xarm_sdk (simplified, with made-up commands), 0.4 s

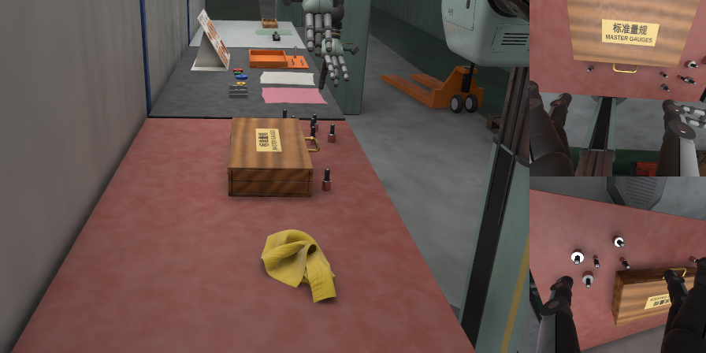R 386 -404 188, 4 31 -95, -20 93 30, 126, tips 0 -76 145, 23 102 129, 0 74 147, -23 102 129. L 477 -91 365, 0 0 -100, 0 -100 0, 126, tips 0 76 145, 23 -102 129, 0 -74 147, -23 -102 129. Base. Camera 654 1370 611, -3 -92 -40, -100 2 2
right.set_servo_cartesian([386.2, -403.8, 187.7, 162.7, 5.5, -169.8])
right.set_gripper_position(850)
right.move_thumb(0.0, -75.5, 145.0)
right.move_index(23.0, 102.1, 129.3)
right.move_middle(0.0, 73.6, 146.7)
right.move_ring(-23.0, 102.1, 129.3)
left.set_servo_cartesian([477.1, -90.7, 364.7, -179.9, 0.1, 0.0])
left.set_gripper_position(850)
left.move_thumb(0.0, 75.5, 145.0)
left.move_index(23.0, -102.3, 129.3)
left.move_middle(0.0, -74.1, 146.5)
left.move_ring(-23.0, -102.3, 129.3)
base.move(0.0, 0.0, 0.0)

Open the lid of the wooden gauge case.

right.set_servo_cartesian([414.6, -277.2, 165.9, 163.2, 11.3, -152.6])
right.move_thumb(0.0, -75.3, 145.1)
right.move_index(23.0, 102.1, 128.9)
right.move_ring(-23.0, 102.1, 128.9)
left.set_servo_cartesian([477.1, -90.4, 364.7, -179.9, 0.1, 0.0])
left.move_thumb(0.0, 75.8, 144.9)
left.move_index(23.0, -102.4, 129.2)
left.move_ring(-23.0, -102.4, 129.2)
base.move(0.0, -0.2, 0.0)
